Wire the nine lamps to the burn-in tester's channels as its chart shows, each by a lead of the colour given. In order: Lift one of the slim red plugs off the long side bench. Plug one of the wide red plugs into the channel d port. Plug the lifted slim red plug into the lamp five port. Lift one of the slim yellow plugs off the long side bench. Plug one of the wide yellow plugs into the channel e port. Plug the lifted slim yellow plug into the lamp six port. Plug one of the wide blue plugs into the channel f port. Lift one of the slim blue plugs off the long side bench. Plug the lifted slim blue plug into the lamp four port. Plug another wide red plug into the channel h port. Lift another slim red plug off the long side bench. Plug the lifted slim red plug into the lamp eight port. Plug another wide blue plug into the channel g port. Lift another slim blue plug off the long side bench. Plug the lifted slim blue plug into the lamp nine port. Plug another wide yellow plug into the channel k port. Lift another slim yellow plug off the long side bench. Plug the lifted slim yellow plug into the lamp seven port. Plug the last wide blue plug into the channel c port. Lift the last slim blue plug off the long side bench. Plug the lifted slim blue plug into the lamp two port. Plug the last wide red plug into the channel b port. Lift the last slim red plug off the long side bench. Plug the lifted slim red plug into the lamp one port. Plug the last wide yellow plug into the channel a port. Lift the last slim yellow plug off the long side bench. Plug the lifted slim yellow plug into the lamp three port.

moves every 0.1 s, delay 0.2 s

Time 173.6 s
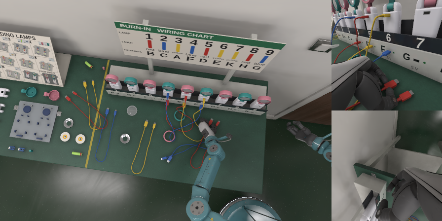C576 R654809307430485570488599509012t517528606i517566608m506544574e716798205 L563841313539580546577500436006t518469607i518441608m507456574e537780211

L500502499m500500497
L500498500
L500490500i500505498m500500497e495492501
L500481500m500500497e492487501
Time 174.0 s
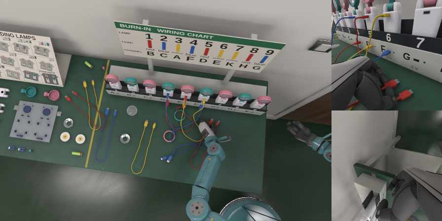C576 R654809307430485570488599509012t517528606i517566608m506544574e716798205 L563840313539580546577500436004t518468606i519441608m507456569e537780211

L500479499t499499499i500504499m500500497
L500483500m500500499
L500489501m500500501
L500496500i501504498
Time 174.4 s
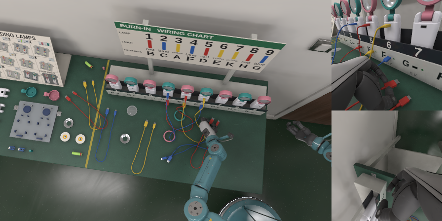C576 R654809307430485570488599509012t517528606i517566608m506544574e716798205 L563834312539580546577500436004t518468606i518441609m507456566e534776211

hold
hold
hold
L501496496501502499500
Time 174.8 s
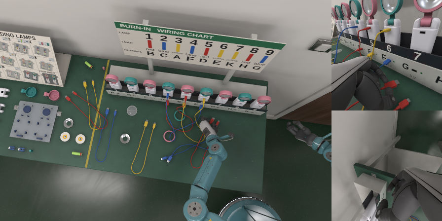C576 R654809307430485570488599509012t517528606i517566608m506544574e716798205 L563832313539580546577500436004t517468606i518441609m507456567e534775211

L503491492502504498500
L506482484503508496500
L510474477504512494500
L511469472505514493500
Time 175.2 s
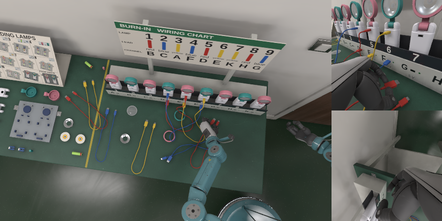C576 R654809307430485570488599509012t517528606i517566608m506544574e716798205 L564829310542578546574500433004t517468606i518441609m507456567e532773209

L512467471506516492500t501498499m500500501
L513466470506516491500i501505498m499500500
L512466471506516491500t501497499m500500499
L511469474505514492500t500497498m500499498
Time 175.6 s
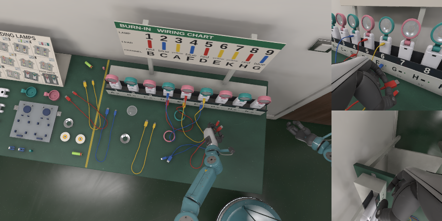C576 R654809307430485570488599509012t517528606i517566608m506544574e716798205 L569815298559569541558499419004t518468606i518441609m507456568e523761200

L510473477504512493500t500496498i500506497m500500497
L508477480503511494500m500500497
L504482484502508495500i501506497m500500498
L501486489501505496500
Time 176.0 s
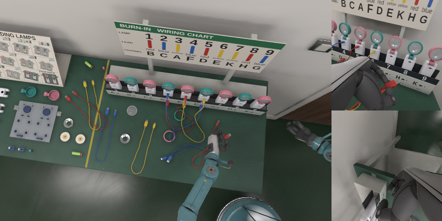C576 R654809307430485570488599509012t517528606i517566608m506544574e716798205 L574802287573560533542500409004t518468607i518441609m506456565e518744194

L501488491501504496500t500497498i501505497
L500489491501504497500t500498499i501504498m500500501
L500488491501504497500t500499499m500500502
L500488491501504497500m500500503
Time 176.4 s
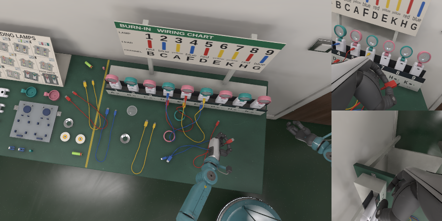C576 R654809307430485570488599509012t517528606i517566608m506544574e716798205 L575796282579555528534499406004t518468607i518441609m506456564e517739187

L501486490501504496500
L500474482501507493500
L498462473502510490500e499491467
L497457469502511489500m500501501e501486469
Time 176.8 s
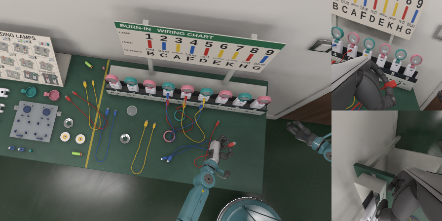C576 R654809307430485570488599509012t517528606i517566608m506544574e716798205 L576788276584549523527498404004t518468607i518441609m506456567e516739180

L498456470503511489500e502483471
L498456471502511489500t500498499e504481475
L498455473502511489500t500497498i500505497m500499499e505477479
L498456479502509491500i501505497m500499498e506474485
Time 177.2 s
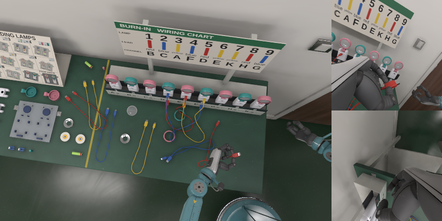C576 R654809307430485570488599509012t517528606i517566608m506544574e716798205 L575769262593534510511499401004t518468607i518441609m506457567e517732167

L498455486501506493500t501496498i501506497m500500497e507472490
L499456493501503495500m500500497e509469494
L499456498500501496500m500499498e511467496
L500456500500500496500e513466498
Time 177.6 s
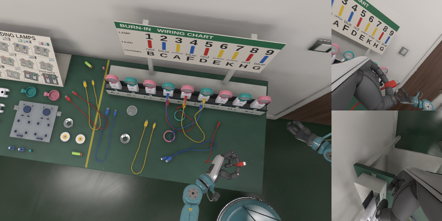C576 R654809307430485570488599509012t517528606i517566608m506544574e716798205 L574752255597525502502500400004t518468606i518441609m506456565e519723162

L500456500500500496500e513469498
L500457500500500496500e514471498
L499457500500500496500e513476497
L499456500501500497500e511483496
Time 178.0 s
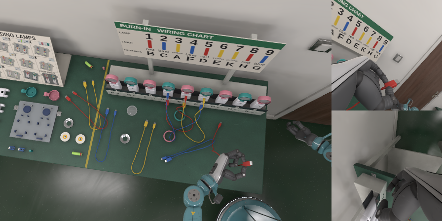C576 R654809307430485570488599509012t517528606i517566608m506544574e716798205 L574732255598520502502500400005t518468607i518441609m506455563e524709161

L499456500501500497500
L499457500500500496500
L499456500500500496500
L499456500500500497500
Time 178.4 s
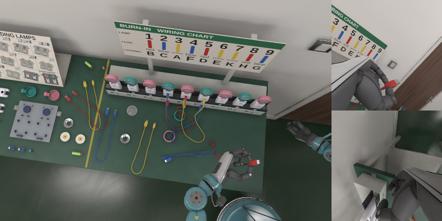C576 R654809307430485570488599509012t517528606i517566608m506544574e716798205 L574711255599515502502500400005t518468607i518441609m506455563e530699159

L499457500500500497500e519476502
L499459500500500497500e526469504
L500464501501500497500e527471506
L500475501501500497500t500498499i501504498e518482505
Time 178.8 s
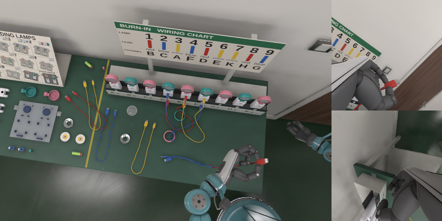C576 R654809307430485570488599509012t517528606i517566608m506544574e716798205 L573695255599512502502499400005t518468607i518441609m506455563e535692159

L499486501501500498500m500501501e508492503
L499494500m500501503e502498501
Lt499499499m500501503
L500500500m500500503
